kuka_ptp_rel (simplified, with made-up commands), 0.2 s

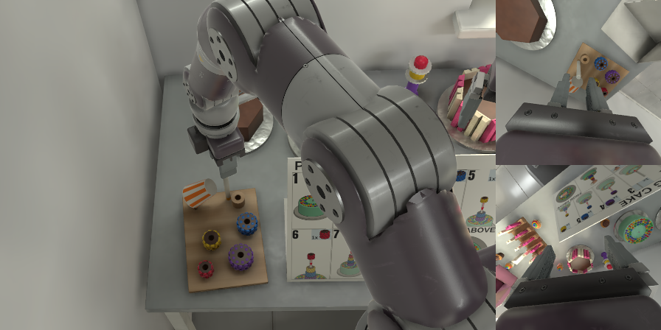R joints -20 15 27 118 0 20 54, 340 -86 307, 0 0 -100, 55 83 0, 94. L joints 15 51 30 73 0 25 85, 479 305 158, 0 0 -100, -98 -18 0, 33. Torso joints 783. Base. Camera -1 359 1004, 47 -10 -87, -26 -97 -3

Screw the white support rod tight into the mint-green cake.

L: PTP_REL {A1 -0.01, A2 0.16, A3 0.02, A4 -0.10, A5 0.00, A6 -0.08, A7 0.02}
